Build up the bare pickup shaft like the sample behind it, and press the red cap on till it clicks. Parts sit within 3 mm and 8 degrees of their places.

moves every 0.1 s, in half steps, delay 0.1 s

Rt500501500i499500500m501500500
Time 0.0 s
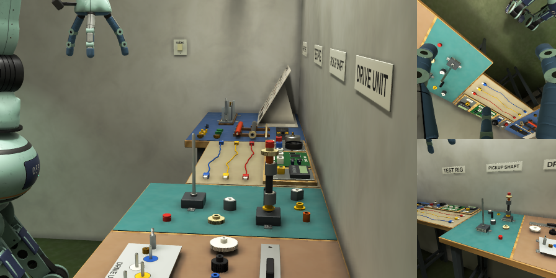C512 R431511575500600501492499600142t500418647i571541647m429541647e362435626

R502512501500512500500t500512500i490494500m510494500
R505534504499528502500
R507548503499540502500t500511499i491495499m509495499
R507554503498548499500t500507499i491495499m509495499
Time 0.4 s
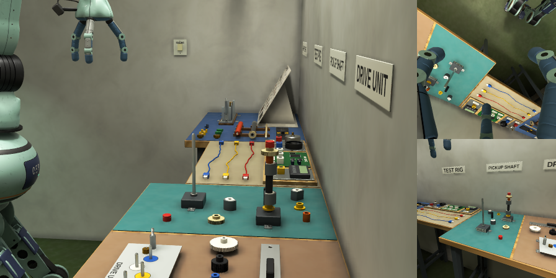C512 R432517575499600500510500599124t500430647i560535647m440535647e364436626

R507556503498550499500t500506500i490495500m510495500
R509556505500550500500t500505500i490494500m510494500
R509556505501550498500t500505500i489494500m511494500
R509556505501550498500t500507500i490494500m510494500
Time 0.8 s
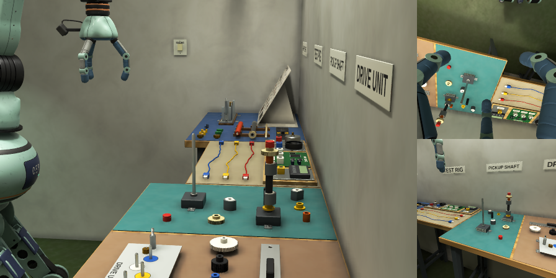C512 R434529576500600500547500589101t500438647i549528647m451528647e367437623

R506554505500548500500t500508500i490494500m510494500
R506552505500544500500t500509500i490494500m510494500
R506536502498532499500t500509500i490494500m510494500
Rt500509500i490494500m510494500
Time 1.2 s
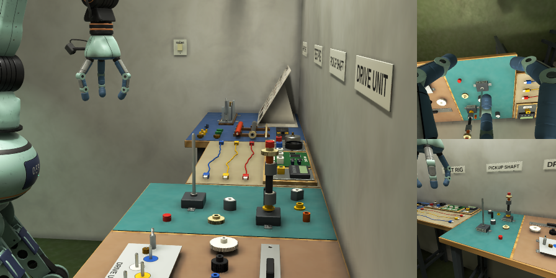C512 R435540577500600500572500570076t500448647i537522647m463522647e371438621

R500502500500504500500t500510500i490494500m510494500
Rt500512500i490494500m510494500
Rt500512500i491495500m509495500
R500498500t500512500i496497500m505497500
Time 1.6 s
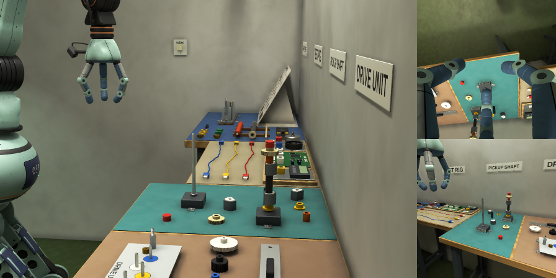C512 R435540577500600500573500568053t500459647i527516647m473516647e371438621

Rt500512500i497498500m503498500
Rt500503499i495497498m505497498 B507496500
Rt500510496i484491493m516491493 B520490500
Rt500502499i497499499m503498499 B534482500
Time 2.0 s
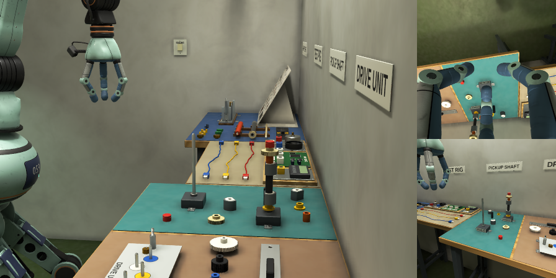C512 R438539576500600500573500568032t500471645i519511645m482511645e375438620

Rt500510498i492495497m508495497 B544477500
Rt500498503i508505504m491505504 B547475500
Rt500499502 B544477500
B536481500
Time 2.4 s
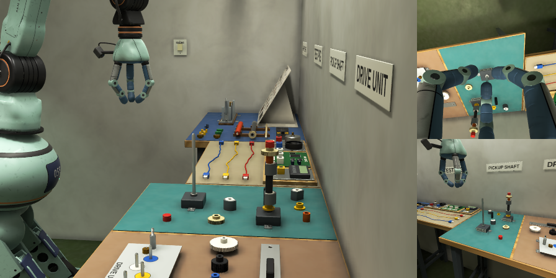C512 R457540568500600500573500568026t500476646i517510645m483510645e390438613

B523488500
Rm499501500 B509495500
hold
B499501500
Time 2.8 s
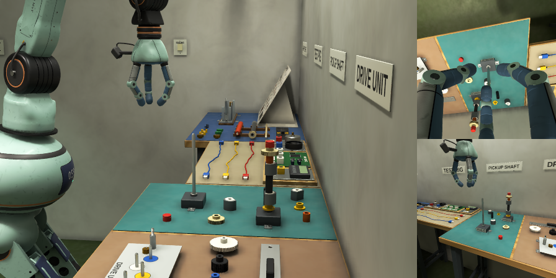C512 R466540564499600500573500568035t500474647i522513647m478513647e401438608

B501500500
B503498500
B504497500
B505497501
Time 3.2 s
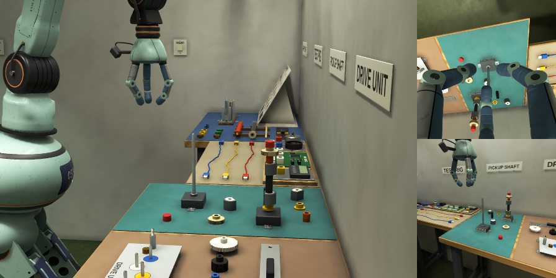C512 R466540564500600500573500568035t500474647i522513647m478513647e402438608

B506497501
B506497500
B507497499
B507497500
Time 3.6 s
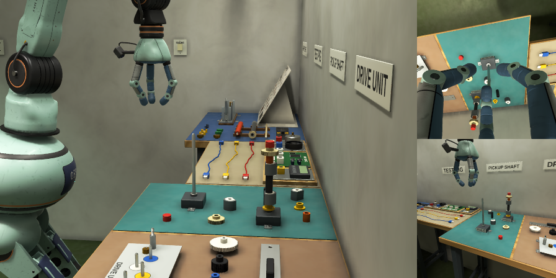C512 R469540563500600500573500569035t500474647i522513647m478513647e404438607

B508496500
B508495500
B509495500
B509496500
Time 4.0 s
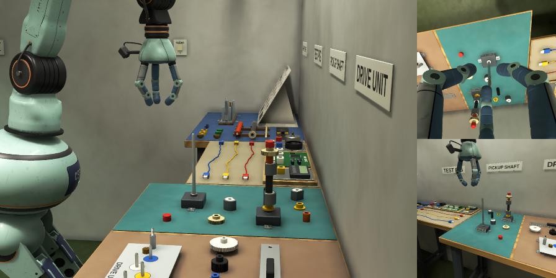C512 R473540561500600500573500569035t500474647i522513647m478513647e409438605

B509496500
B509495500
B509495500
B509495500
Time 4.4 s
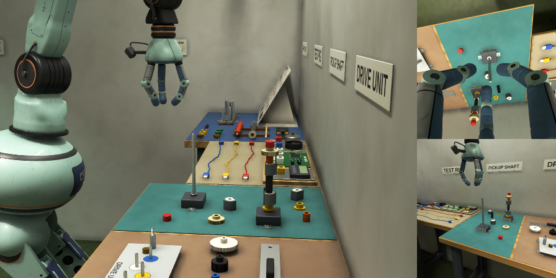C512 R477540560500600500573500568035t500474647i522513647m478513647e413438604

B510495500
B510495500
B509495500
B509495500
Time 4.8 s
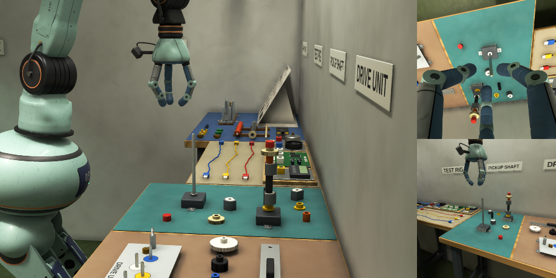C512 R481540558500600500573500568035t500474647i522513647m478513647e416438602

B509495500
B508496500
B508496500
B507496500
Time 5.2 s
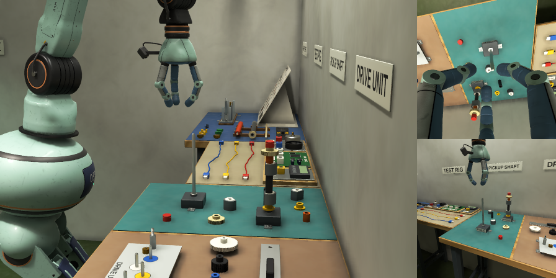C512 R485540556500600500573500568035t500474647i522513647m478513647e421438600

B507496500
B506497500
B506497500
B505497500
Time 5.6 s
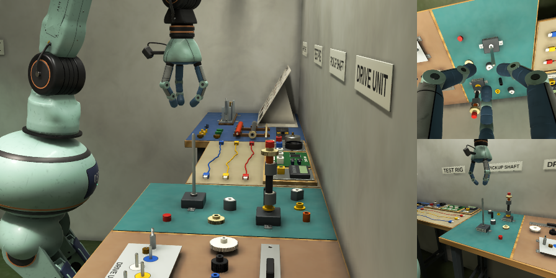C512 R488540555500600500573500568035t500474647i522513647m478513647e424438599

B504498500
B503499500
B503499500
hold
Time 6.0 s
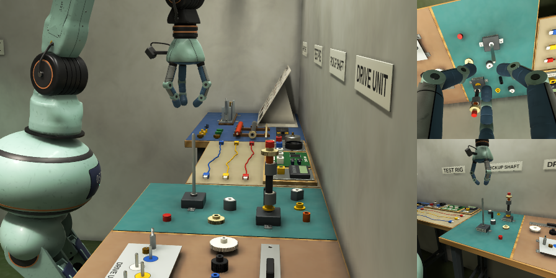C512 R489540554500600500573500568035t500474647i522513647m478513647e425438598

hold
hold
hold
hold
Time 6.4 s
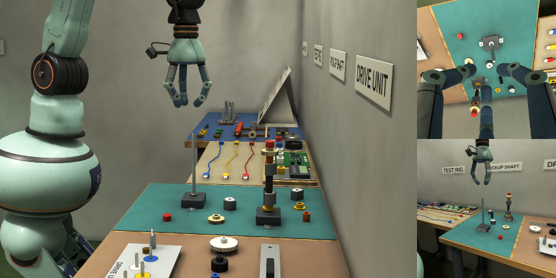C512 R490540554500600500573500568035t500474647i522513647m478513647e425438598

hold
hold
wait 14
B500498500
B499492500
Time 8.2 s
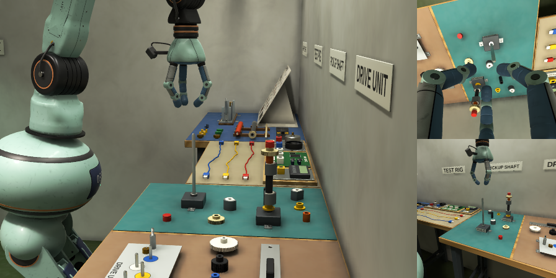C512 R490540554500600500573500568035t500474647i522513647m478513647e425438598

B497484500
B496476500
B495471500
B495470500
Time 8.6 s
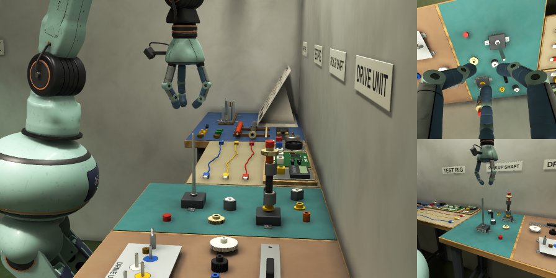C512 R489540545500600500573500569035t500474647i522513647m478513647e425438589

B495472500
B496476500
B497483500
B498492500
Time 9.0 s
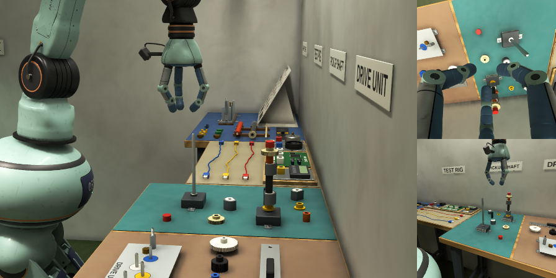C512 R488540534500600500573500568035t500474647i522513647m478513647e424438578

hold
hold
hold
hold
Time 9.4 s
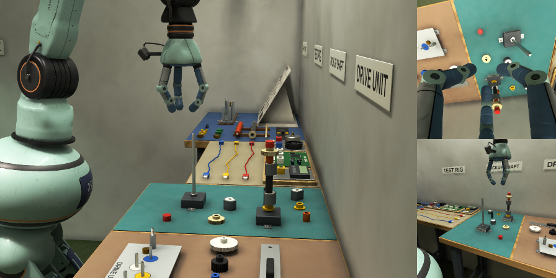C512 R488540534500600500573500568035t500474647i522513647m478513647e424438578

hold
hold
R517512511500506500500
R538528523500514500500
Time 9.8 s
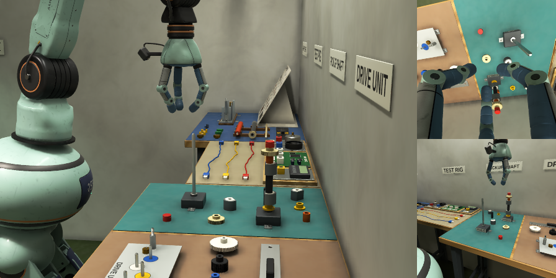C512 R489541535500600500574500567035t500474647i522513647m478513647e425438577

R560544534500520500500
R574556542500526497500
R579562546500530497500
R580564547500532500500
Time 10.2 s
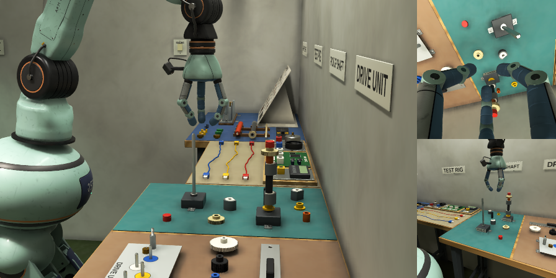C512 R502550542500600500584500555035t500474647i522513647m478513647e433442575

R581564543501532498500
R585566538500530497500
R587566527500530497500
R587566517501530498500
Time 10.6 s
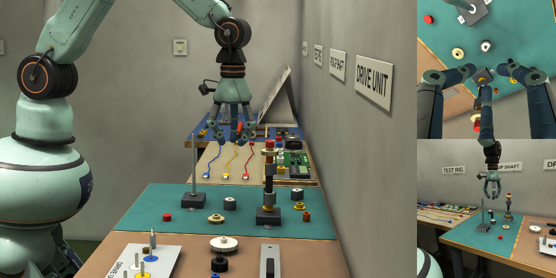C512 R522566552499600499595501531036t500474647i522513647m478513647e453454573

R591564505501532498500
R593564496500532497500
R592564492500530497500
R590564488500530497500
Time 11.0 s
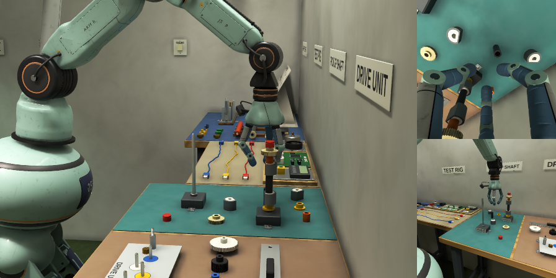C512 R539579552499600500599501511036t500474647i522513647m478513647e466467571

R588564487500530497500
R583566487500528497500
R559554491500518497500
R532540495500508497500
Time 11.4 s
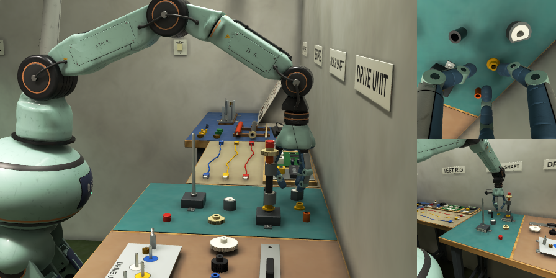C512 R557593550499600500599501490036t500474647i522513647m478513647e480489568

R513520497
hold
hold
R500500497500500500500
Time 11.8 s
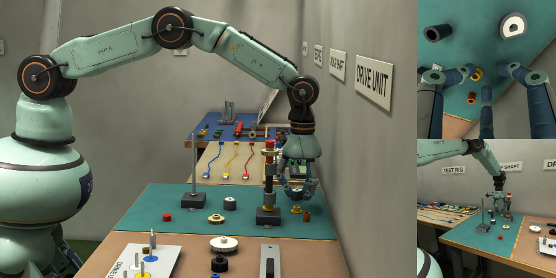C512 R559596550500600500599500488036t500474647i522513647m478513647e483496568

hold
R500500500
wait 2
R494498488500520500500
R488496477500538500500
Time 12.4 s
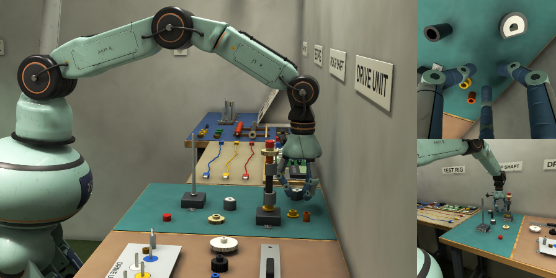C512 R559596550500600500599500488036t500474647i522513647m478513647e483496568

R484498469500550500500
R482500468500558500500
R482500465500562500500
R482500468500560500500
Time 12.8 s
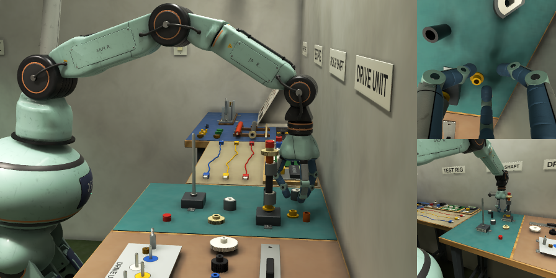C512 R556596544500600500589500454036t500474647i522513647m478513647e481495565

R484502469500552500500
R487504474500542500500
R493502487500524500500
R498500496498508499500
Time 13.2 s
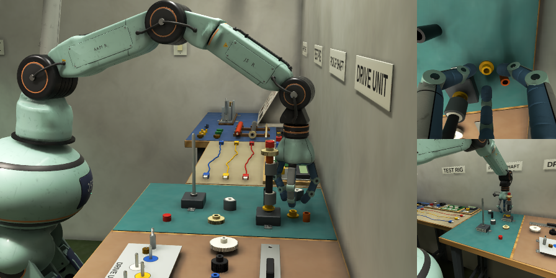C512 R553596537500600500564500423036t500474647i522513647m478513647e480493561

hold
hold
R500522500
R500540500t500505500i495497500m504497500
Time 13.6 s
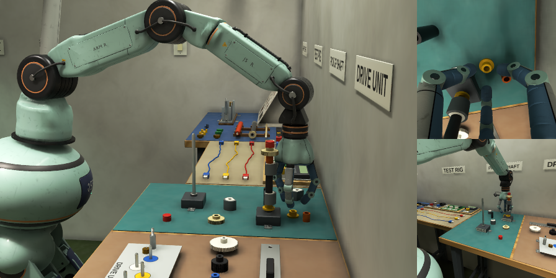C512 R553596537500600500561500421036t500474647i522513647m478513647e480493561

R500534500
R500518500t500505500m504498500
R500506500t500505500i495497500m504498500
Rt500505500i495497500m504498500
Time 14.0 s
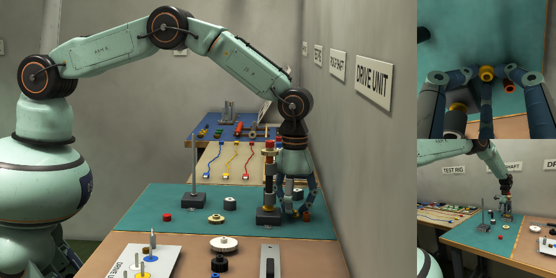C512 R553603537500600500562500421026t500480647i518510647m481511647e481497561

Rt500505500i495497500m504498500
Rt500505500i495497500m504497500
Rt500505500i495497500m504497500
Rt500501500i498499499m501500500
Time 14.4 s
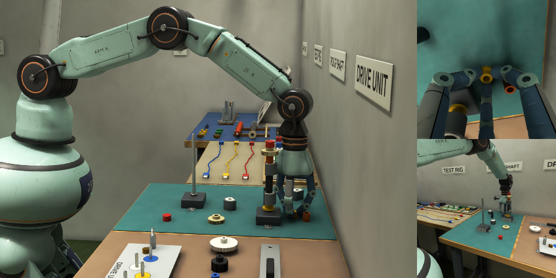C512 R553603537500600500562499421015t500485647i513508647m485508647e481497561

Rt500503498i494497496m505497497
Rt500507496i490494494m509495495
R500498500t500509495i488493493m512493493
R500488500m512494494
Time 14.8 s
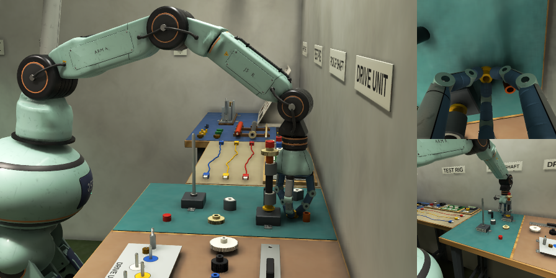C512 R553603537500600500562500421014t500486646i512507647m486508647e481497561

R500474500
R500442500500492500500
R500414500502484501500
R497396500502480501500
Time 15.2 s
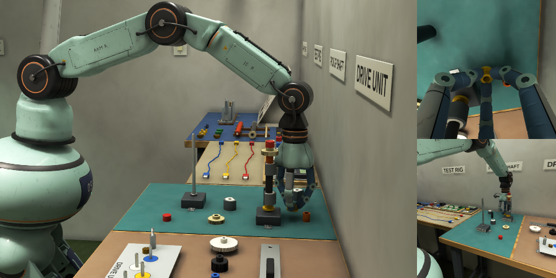C512 R553594537500600500565499424013t500487646i512507647m486508647e479490562

R497390500500478500500
R493390502500476500500
R484394507499474502500
R462404515500474503500
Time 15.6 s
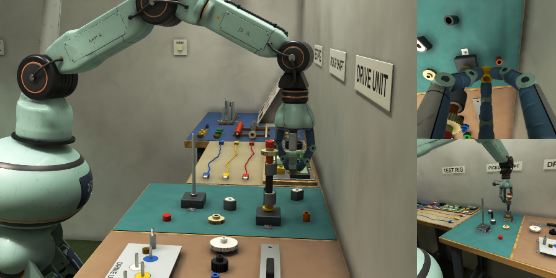C512 R552573537501600500575499434013t500487646i512507647m486508647e474481563

R437420524502474501500
R416442530500474500500
R404462536499474502500
R399474539500474503500t500507497i489492493m513495493
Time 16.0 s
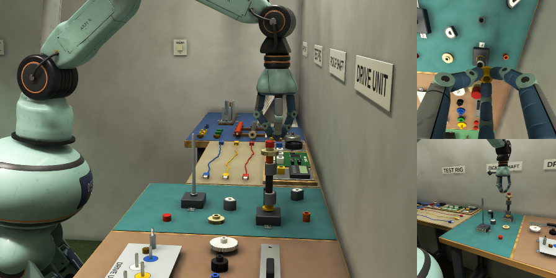C512 R537555542501600500588499453013t500487646i512507647m486508647e457458570

R399478539502476501500
R397480538502476501500
R397482538500474503500
R397482538500474503500
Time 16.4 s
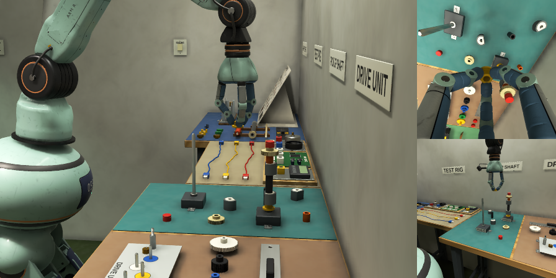C512 R515550550501600500595499470013t500486646i512507647m486508647e439444577

R401482536500476503500
R422486529500482503500
R447492521502488501500
R473498511502494501500
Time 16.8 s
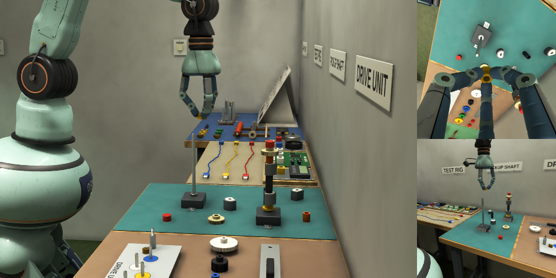C512 R497546557501600499599499485013t500486646i512507647m486508647e426438581

R490500502
hold
hold
R500524500
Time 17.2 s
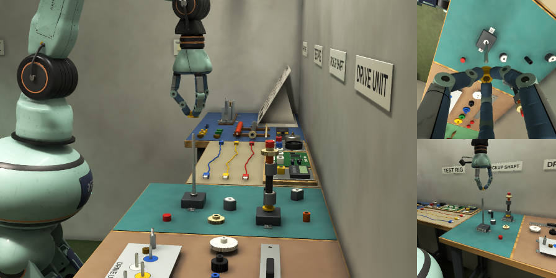C512 R493546558500600500599500488013t500486646i512507647m486508647e423437582

R499548502
R499546502
R500532500
R500522500
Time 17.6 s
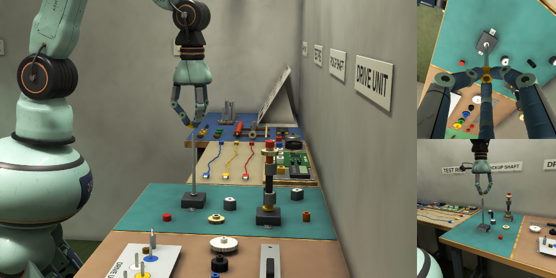C512 R493554558500600500599500487013t500486646i512507647m486508647e428439581

R500516500
R500510500
R500510500
R500516500
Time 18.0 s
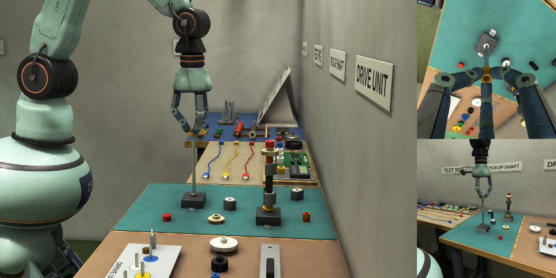C512 R493557558500600500599500487013t500486646i512507647m486508647e429440581

R500522500
R500524497
R497524495499498502500t500505498i491495495m510496495
R499526494493498505500t500502499i497498498m503499498
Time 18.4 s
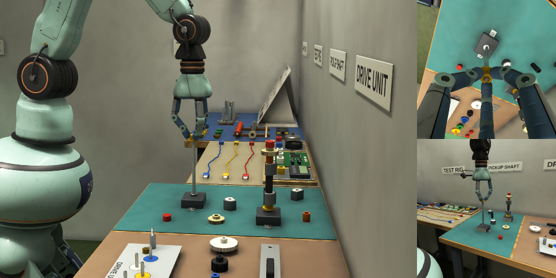C512 R493562558500600500599500487013t500486646i513507647m487509646e432441579

R500530497487500510500t500501500i499499500m500499500
R501536498479500516500
R503542500472500521500t500501500
R505544504470500522500
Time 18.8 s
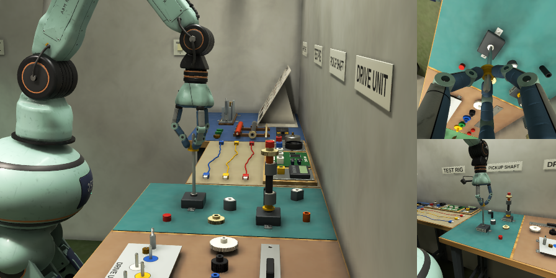C512 R493568557493599491599506488016t500486647i516509648m487508646e438444580

R505548504468500523500i494498498m501499501
R505550504470500522500i493497497
R505552504472500519500i492497496m501500500
R502552501477500515500i491496496
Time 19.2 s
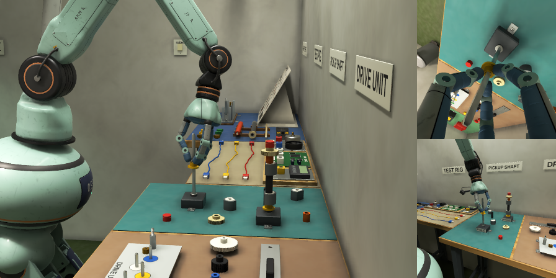C512 R493578558477592470597519485016t500487646i518509649m487508647e453452583

R498552499486500511500i490496496
R497552497492500507500i489496496
R495550496i488496496
R495540493t500501499
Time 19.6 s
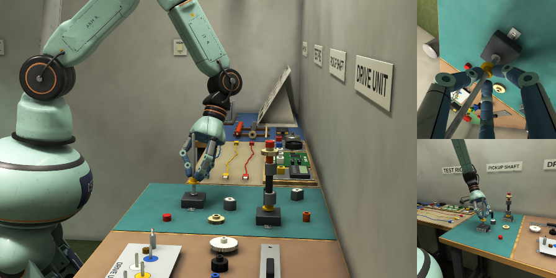C512 R494590559469586459595526482015t500486647i516508648m488508646e465464586

R495528493i488496496
R493516492i487495496
Ri486495495
hold
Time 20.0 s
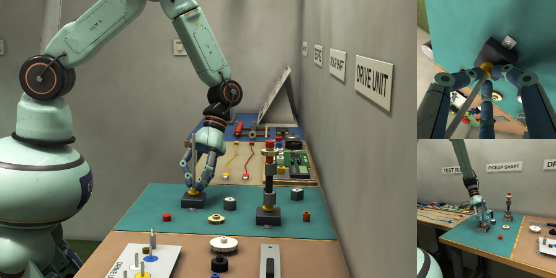C512 R494594559470586459595525482015t500486646i515509648m488508646e467466586

Rt500502499i487492494
hold
Ri487489493
R494500495t500497499i492491494m495502500
